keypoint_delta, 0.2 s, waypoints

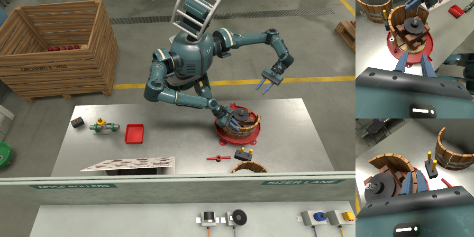R 283 935 543, 72 59 -36, -46 1 -89, 12. L 443 882 761, -60 62 -51, -65 0 76, 34. Base. Camera 1116, -4 84 55, 100 5 0

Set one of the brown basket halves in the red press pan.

R499510505497498489508498510 L500500500500500501500500501 B500500500
